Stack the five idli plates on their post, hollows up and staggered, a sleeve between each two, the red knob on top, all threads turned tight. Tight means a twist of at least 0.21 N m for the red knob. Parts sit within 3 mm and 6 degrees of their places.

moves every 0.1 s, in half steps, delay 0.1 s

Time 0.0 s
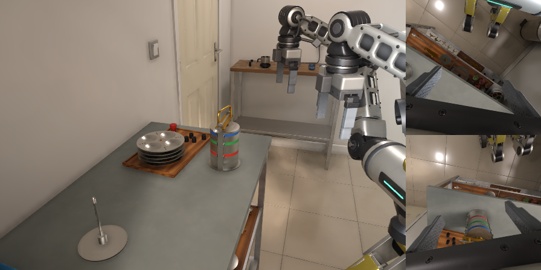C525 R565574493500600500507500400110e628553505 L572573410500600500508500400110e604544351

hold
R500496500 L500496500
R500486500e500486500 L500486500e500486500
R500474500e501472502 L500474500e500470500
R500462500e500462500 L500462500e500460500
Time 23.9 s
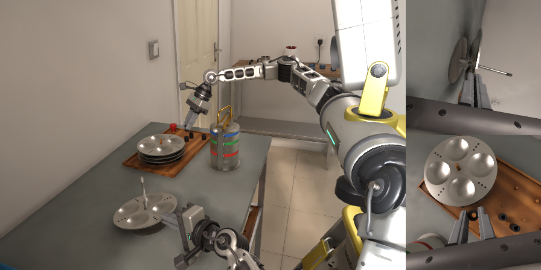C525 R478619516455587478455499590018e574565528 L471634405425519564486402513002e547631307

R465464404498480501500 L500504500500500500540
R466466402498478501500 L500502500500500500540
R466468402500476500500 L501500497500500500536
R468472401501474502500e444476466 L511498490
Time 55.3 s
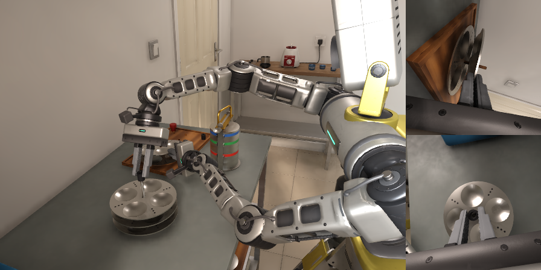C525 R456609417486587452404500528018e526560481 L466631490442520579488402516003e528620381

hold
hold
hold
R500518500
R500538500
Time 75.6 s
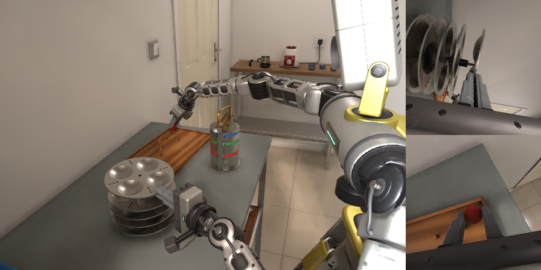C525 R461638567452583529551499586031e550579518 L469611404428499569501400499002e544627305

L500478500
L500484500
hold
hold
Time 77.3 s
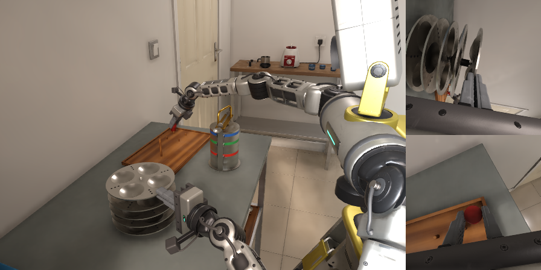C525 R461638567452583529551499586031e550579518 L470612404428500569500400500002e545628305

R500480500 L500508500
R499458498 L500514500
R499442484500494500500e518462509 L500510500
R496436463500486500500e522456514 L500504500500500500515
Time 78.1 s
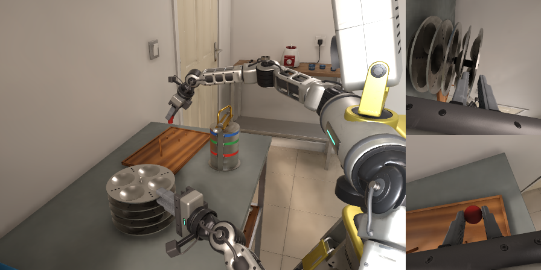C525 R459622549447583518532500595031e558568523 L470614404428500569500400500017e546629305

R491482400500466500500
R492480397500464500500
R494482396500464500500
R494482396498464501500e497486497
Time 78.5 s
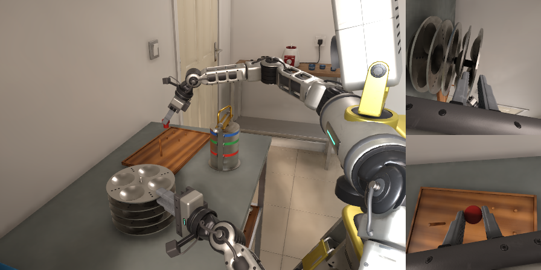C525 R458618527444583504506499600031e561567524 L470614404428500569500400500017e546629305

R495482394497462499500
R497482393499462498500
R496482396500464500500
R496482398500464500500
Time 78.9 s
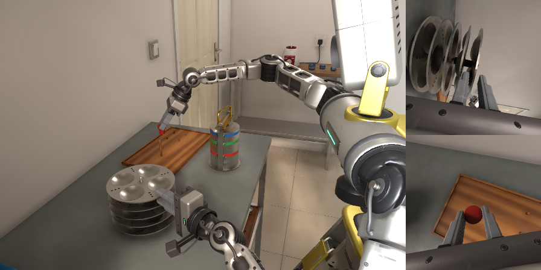C525 R457613503445583488477500597031e558564522 L470614404428500569500400500017e546629305

R501484398500464500500
R501484398498464501500
R499484399498464501500e471490478
R500484401500464500500
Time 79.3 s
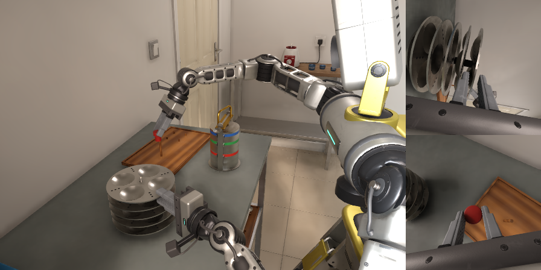C525 R457610480451583473451500587031e553563518 L470614404428500569500400500017e546629305

R500484403500464500500
R501484404500464500500
R500486407500464500500
R500488407500464500500
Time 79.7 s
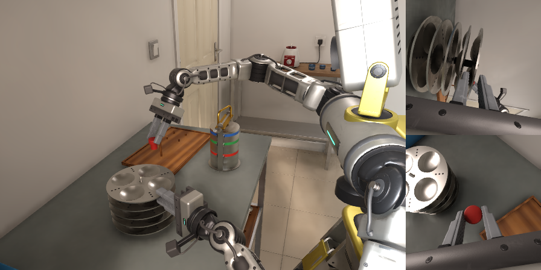C525 R457606459460583460429500570031e544562511 L470614404428500569500400500017e546629305

R500488409500464500500
R500486409500464500500
R501488411498464501500
R500490413498466501500e457498443
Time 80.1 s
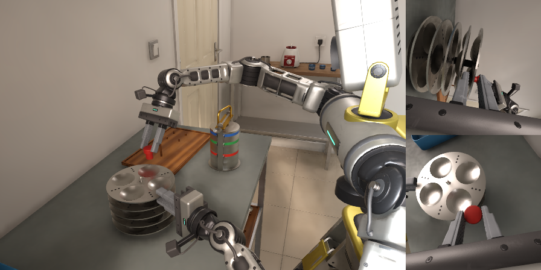C525 R457604438473583451412500547031e535563501 L470614404428500569500400500017e546629305

R498490420500468500500
R499490430500470500500
R501496460500482500500
R500498487
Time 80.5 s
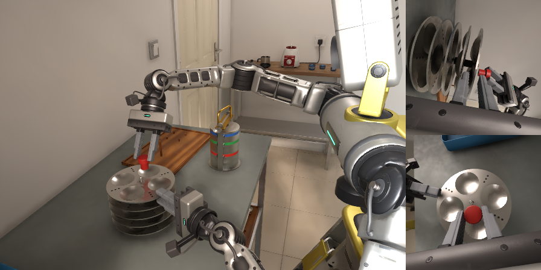C525 R457602424484583446404500528031e528563490 L470614404428500569500400500017e546629305

hold
hold
R496502489
R494504477
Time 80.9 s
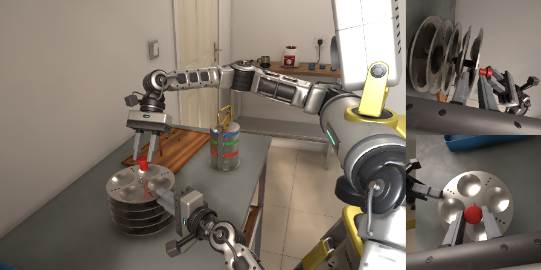C525 R457602423484583446404500528031e528563489 L470614404428500569500400500017e546629305

R492504471
R493504473
R496506482500506500500
R500510494500510500500
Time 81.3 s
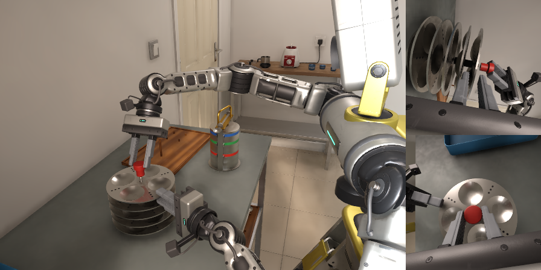C525 R456603418483583447405500530031e526563485 L470614404428500569500400500017e546629305

R501510502500512500500
R499512503500512500500
R500512500500512500500
R500510500500510500500
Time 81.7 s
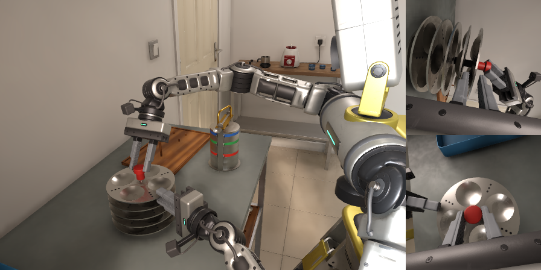C525 R456606418478583448408500539031e527563487 L470614404428500569500400500017e546629305

R500504500500506500500
hold
hold
R500500500500500500515
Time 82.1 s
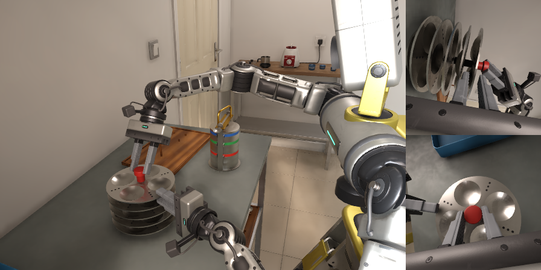C525 R456606418477583449409500541031e527563487 L470614404428500569500400500017e546629305

hold
hold
hold
R500500500502498499500
R500500500511490501500
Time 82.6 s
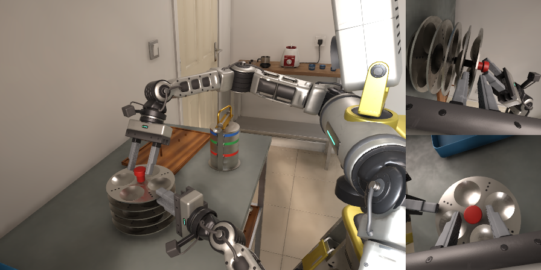C525 R456606418477583449409500541046e527563487 L470614404428500569500400500017e546629305

R500498500522480503500
R500498500532468506500
R501498502539460503500
R501498502542454500500
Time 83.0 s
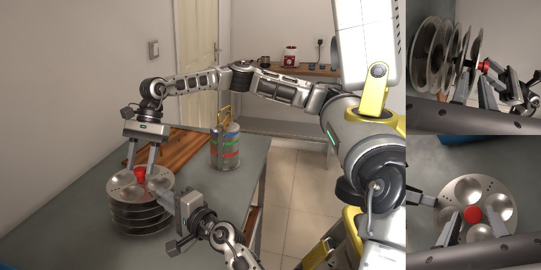C525 R456606418483591462403491522046e524560477 L470614404428500569500400500017e546629305

R500496500542452498500
R501498502540450495500
R501498502536448494500
R500500500528446495500
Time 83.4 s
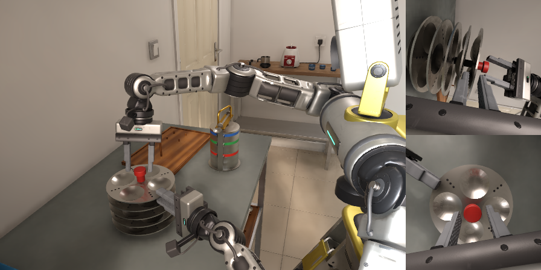C525 R456605418496600491403494477046e522559455 L470614404428500569500400500017e546629305

R501500502518442496500
R501502502512434498500
R499504503506420500500
R500506500502406499500
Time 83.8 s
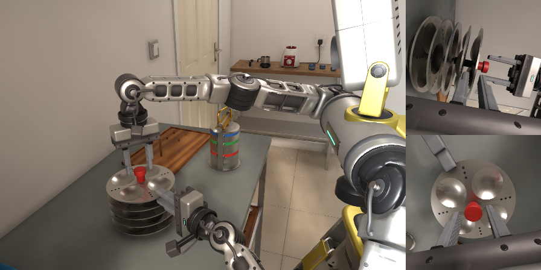C525 R456606418500600500422500438046e523562441 L470614404428500569500400500017e546629305

R500506500500402500500
R500506500500408500500
R498504501500418500500
R499504498500432500500
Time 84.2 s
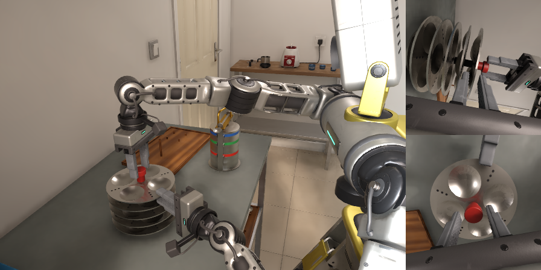C525 R456607418500600500482500402046e523563441 L470614404428500569500400500017e546629305

R500502500500448500500
R499500503500464500500
R500500500
R499500498500496500500
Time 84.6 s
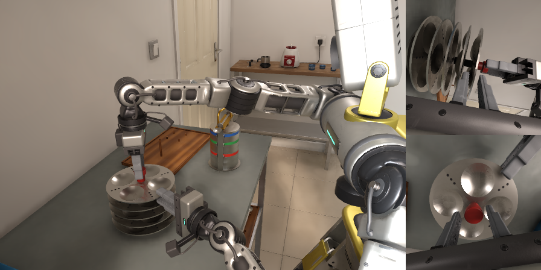C525 R456607418500600500517500401046e523563441 L470614404428500569500400500017e546629305

R500500500
hold
hold
hold
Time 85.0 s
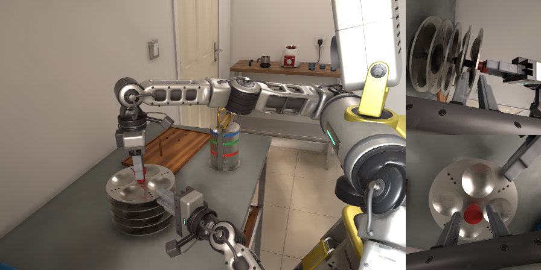C525 R456607418501600500517500402046e523563442 L470614404428500569500400500017e546629305

R501500502
R503500501
hold
hold
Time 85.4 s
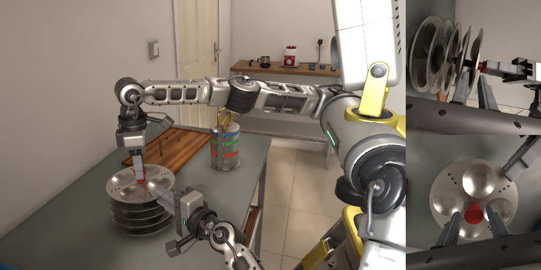C525 R456607418500600500517500401046e523562444 L470614404428500569500400500017e546629305

R500500500
R500500500500500500460
R500500500500500500460
R500500500500500500468
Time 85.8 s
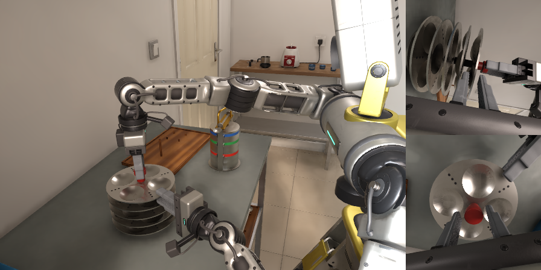C525 R456607418500600500517500401031e523562444 L470614404428500569500400500017e546629305

hold
R500500500500526500500
R500500500500568500500
R500500500500596500500
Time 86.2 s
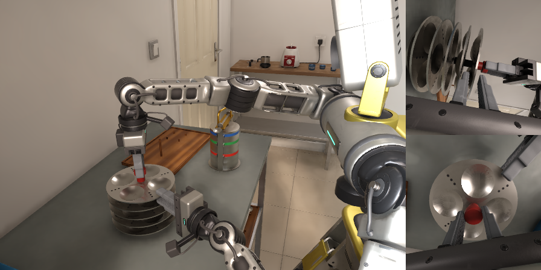C525 R456607418500600500502500400031e523562444 L470614404428500569500400500017e546629305

R501500502500606500500
R501500502500608500500
R501500502500608500500
R500500500500608500500
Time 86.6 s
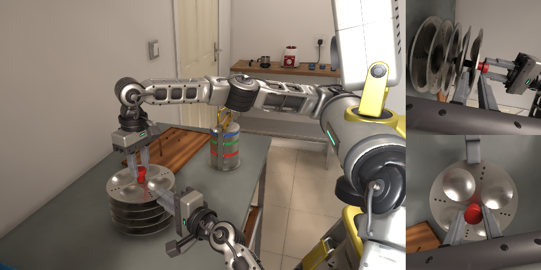C525 R456607418500600500429500429031e523562445 L470614404428500569500400500017e546629305

R500500500500608500500
R500500500500608500500
R500500500500608500500
R500500500500606500500
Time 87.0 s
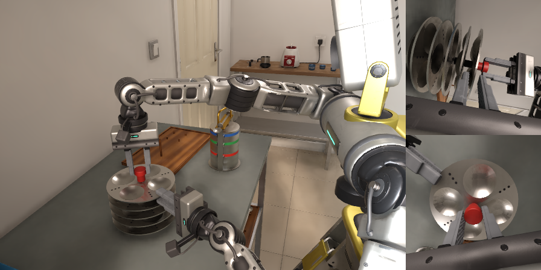C525 R456607418500600500400500504031e523562445 L470614404428500569500400500017e546629305

R500500500500606500500
R502500499500608500500
R502500499500608500500
R502500499500608500500
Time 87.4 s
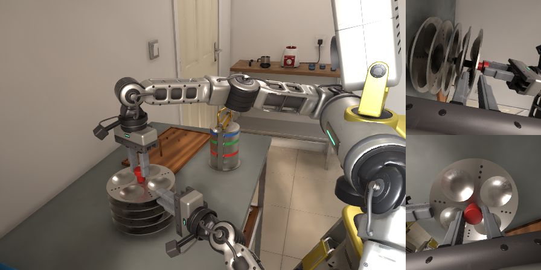C525 R456607419500600500435500576031e523562445 L470614404428500569500400500017e546629305

R502500499500608500500
R501500497500606500500
R499500498500606500500
R499500498500608500500
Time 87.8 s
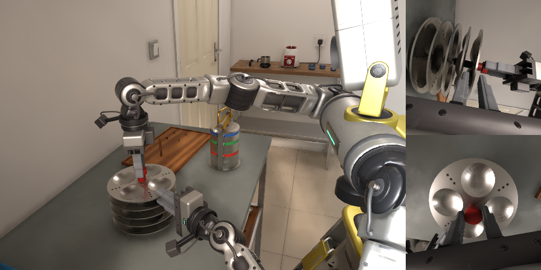C525 R456607419500600500511500599031e523562445 L470614404428500569500400500017e546629305

R500500500500608500500
R500500500500608500500
R499500498500608500500
R499500498500608500500
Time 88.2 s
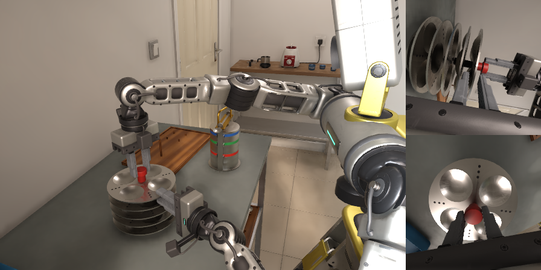C525 R456607419500600500581500559031e523562445 L470614404428500569500400500017e546629305

R500500500500606500500
R500500500500606500500
R498500501500608500500
R498502501500608500500
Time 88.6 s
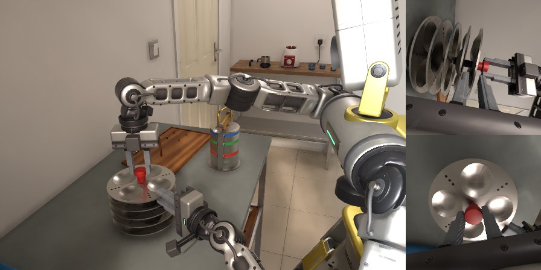C525 R456607418500600500598500482031e523562444 L470614404428500569500400500017e546629305

R501502502500608500500
R499500503500584500500 L500500500
R499500503500540500500
hold
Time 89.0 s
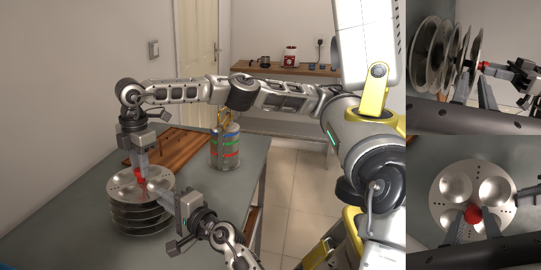C525 R456607418500600500565500424031e523562444 L470614404428500569500400500017e546629305

hold
R500500500500500500511
hold
hold
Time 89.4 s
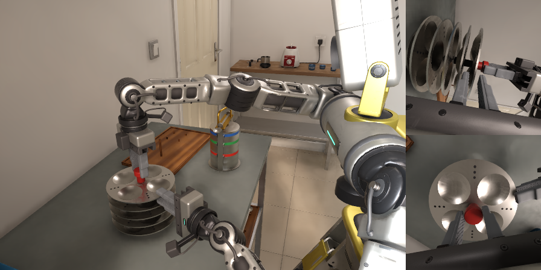C525 R456607418500600500564500423042e523562445 L470614404428500569500400500017e546629305

hold
R500500500500492500500
R500500500500454500500
R500500500500414500500
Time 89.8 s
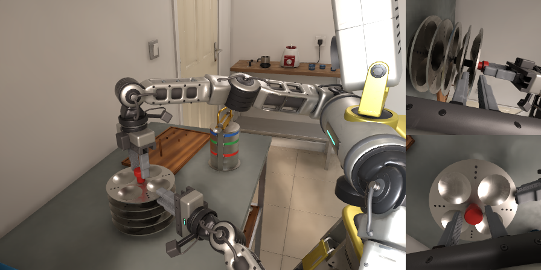C525 R456607418500600500575500434042e523562445 L470614404428500569500400500017e546629305

R500502500500396500500
R500502500500392500500
R500500500500392500500
R500500500500392500500
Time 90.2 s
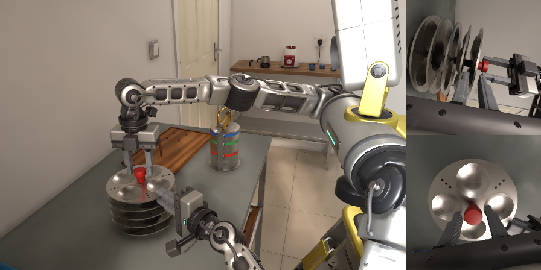C525 R456608418500600500600500508042e523562445 L470614404428500569500400500017e546629305

R500500500500392500500
R500500500500394500500
R500500500500394500500
R500500500500392500500
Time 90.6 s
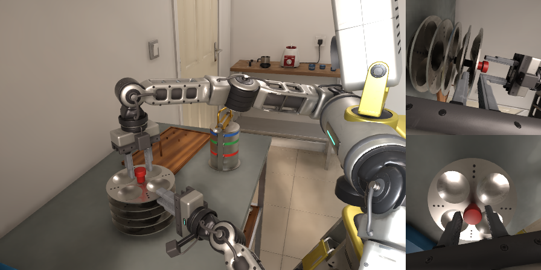C525 R456608418500600500562500579042e523562445 L470614404428500569500400500017e546629305

R500500500500392500500
R500500500500392500500
R500500500500392500500
R500500500500394500500
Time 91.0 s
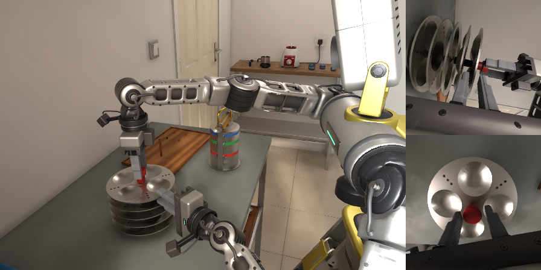C525 R456608418500600500484500599042e523563445 L470614404428500569500400500017e546629305

R500500500500394500500
R500500500500392500500
R500500500500392500500
R500500500500392500500
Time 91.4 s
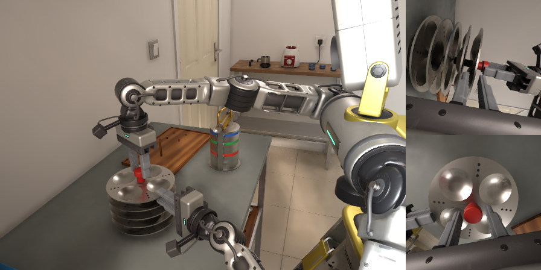C525 R456608418500600500417500555042e523563445 L470614404428500569500400500017e546629305

R500500500500392500500
R500500500500394500500
R500500500500394500500
R500500500500392500500
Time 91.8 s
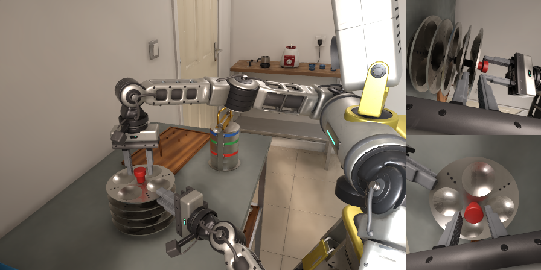C525 R456608418500600500403500477042e522563446 L470614404428500569500400500017e546629305

R498500501500392500500
R498500501500392500500
R500500500500392500500
R502500499500394500500
